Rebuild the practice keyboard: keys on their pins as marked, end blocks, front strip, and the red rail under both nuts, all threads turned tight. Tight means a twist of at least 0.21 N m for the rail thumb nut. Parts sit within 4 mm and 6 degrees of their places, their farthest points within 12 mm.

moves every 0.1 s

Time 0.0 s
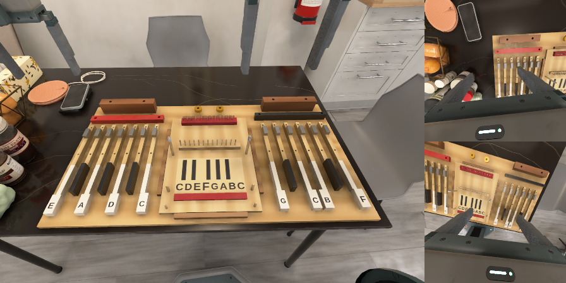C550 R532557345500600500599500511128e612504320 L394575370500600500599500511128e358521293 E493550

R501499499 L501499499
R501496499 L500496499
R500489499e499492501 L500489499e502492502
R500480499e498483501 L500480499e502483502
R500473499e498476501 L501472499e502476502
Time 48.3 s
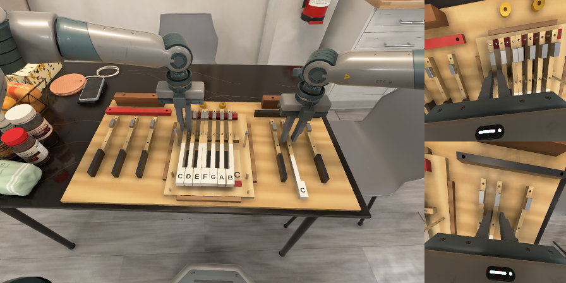C551 R563637361500600499600500496023e630547312 L476632369499600499600501497011e400542338 E502551

L500499499
hold
hold
hold
R499499499500500500477 L500499499500500500510
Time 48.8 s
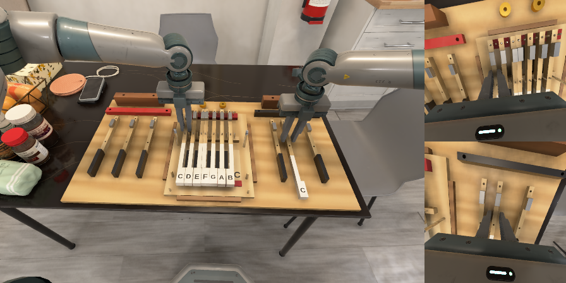C551 R563637361500600499600500496023e629547313 L476632369499600500600501497011e401542338 E502551

L499499499500500500505
hold
hold
R500496500 L500496499
R500490499 L500489499e503491500
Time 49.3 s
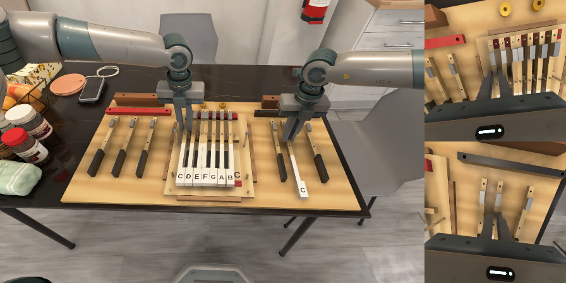C551 R563637361500600499600500497011e629547313 L476632369499600499600501497016e401542338 E502551

R496479500 L500482499e501489499
R489467500 L499476499e500486498
R478458502 L491475498
R466455503e476474516 L479479497
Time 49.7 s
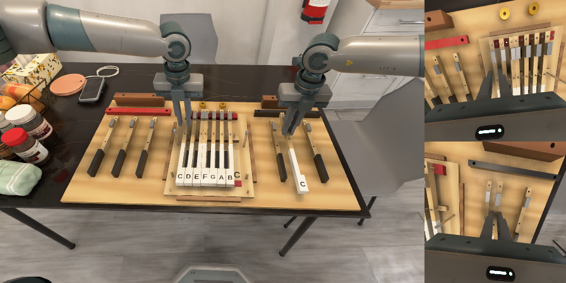C551 R559627361500600500600500496011e628543313 L475625369499600500600501496016e400537337 E502551

R457455505 L463484495
R451458506 L447490493501500499500
R446463506 L438496492
R442467507 L436502491e448504470
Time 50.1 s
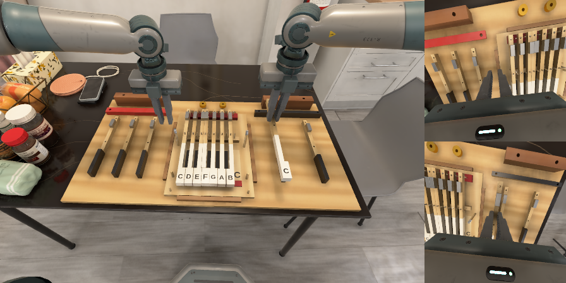C551 R543614364500600499600500496011e617534320 L459622367500600501600500496016e386536331 E502551

R440474507 L444510492
R439482507 L458518494
R444496506e450496523 L474521495
R453512506 L487520497
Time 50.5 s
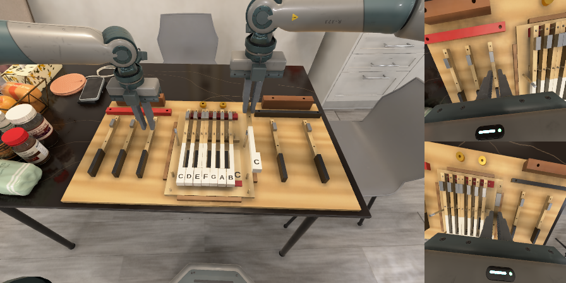C551 R524609366500600499600500496011e602531329 L446628365500600501600500496016e375539324 E502551

R467524504 L495514498
R482531502
R493529500
R498523498
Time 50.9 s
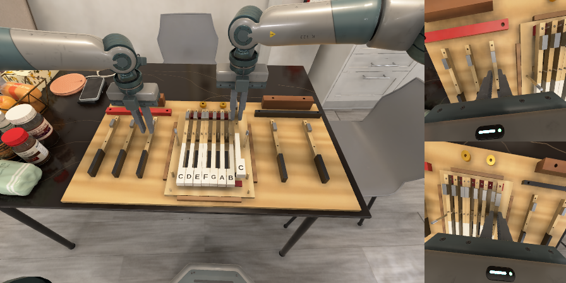C551 R518619367500600499600500496011e594535333 L445631365500600500600500496016e374541323 E502551

R500515498 L501499499
hold
hold
hold
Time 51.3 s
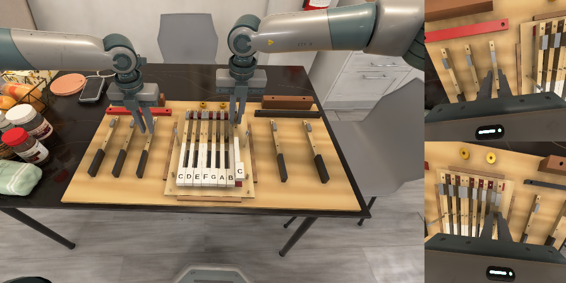C551 R517622367500600499600500496011e594538333 L445631365500600500600500496016e374541323 E502551

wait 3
L501499499
R501499499 L502499499
hold
hold
R501499499
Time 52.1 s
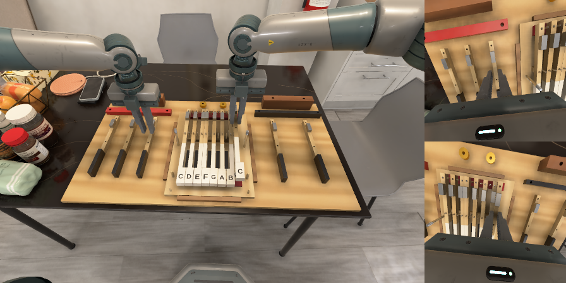C551 R518622367500600499600500496011e594538333 L445631365500600500600500496016e374541323 E502551

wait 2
L501500499500500500507
R501500499 L501503499
R501503499 L500508499
R501506499 L500512499
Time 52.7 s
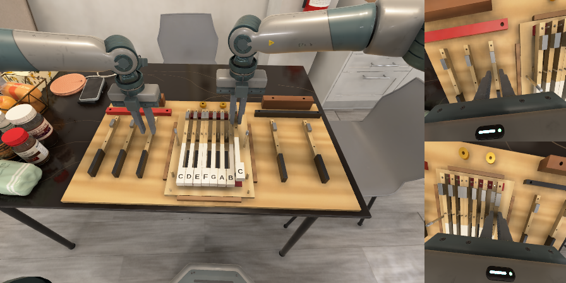C551 R518622367500600499600500496011e594538333 L445632365500600500600500496023e374542324 E502551

R501509499 L500514499499500500500
R500511499 L501513499
R500512499 L501510499
R500512499 L501507499
